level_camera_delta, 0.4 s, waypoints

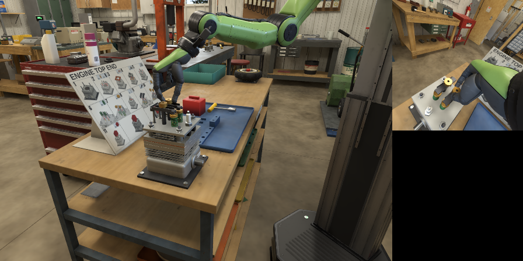R -80 205 666, 2 98 -20, -100 1 -5, 7, tips 16 30 124, 16 61 125, 7 45 62, -10 43 55. Base. Camera 1240, 0 42 91, 100 1 0

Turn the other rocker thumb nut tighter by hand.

R500500501491511500493t502525490i504476490m500500500r500499501 B500500499
